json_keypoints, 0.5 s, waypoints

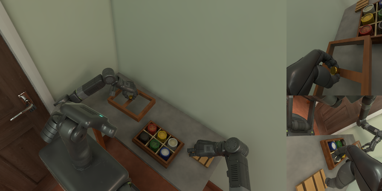R 449 -259 138, 25 18 -95, -58 82 0, 61, tips 15 8 124, 24 85 126, 6 85 125, -10 40 66, -21 39 60. L 492 256 125, 8 4 -100, -70 71 -3, 11, tips 15 -33 123, 24 -60 125, 6 -58 124, -10 -40 59, -21 -40 53. Camera -45 -315 1072, 49 42 -76, 66 -75 1
{"right": {"points": [419.3, -280.1, 251.9, 472.3, -292.0, 137.5, 425.4, -225.6, 137.7], "thumb": [14.7, 8.4, 124.3], "index": [24.0, 84.5, 125.6], "middle": [6.2, 84.8, 125.4], "ring": [-9.6, 40.2, 65.8], "little": [-20.9, 38.8, 59.8]}, "left": {"points": [481.9, 251.7, 244.7, 481.0, 267.3, 124.7, 503.0, 244.9, 125.7], "thumb": [15.2, -32.5, 123.3], "index": [23.6, -59.6, 124.5], "middle": [6.0, -58.1, 124.5], "ring": [-9.5, -40.4, 59.1], "little": [-21.1, -39.8, 53.3]}}

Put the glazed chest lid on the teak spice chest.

{"right": {"points": [419.5, -280.5, 251.7, 472.6, -292.6, 137.2, 425.5, -225.9, 137.5], "thumb": [14.8, 8.1, 124.3], "index": [23.9, 84.4, 125.6], "middle": [6.2, 84.7, 125.4], "ring": [-10.0, 40.8, 65.3], "little": [-20.6, 38.9, 59.9]}, "left": {"points": [451.0, 129.0, 256.1, 454.2, 140.0, 136.3, 468.0, 125.1, 137.0], "thumb": [17.1, -51.8, 117.3], "index": [21.8, -49.6, 120.8], "middle": [5.8, -50.0, 120.9], "ring": [-10.0, -41.7, 56.4], "little": [-21.2, -41.2, 51.1]}}
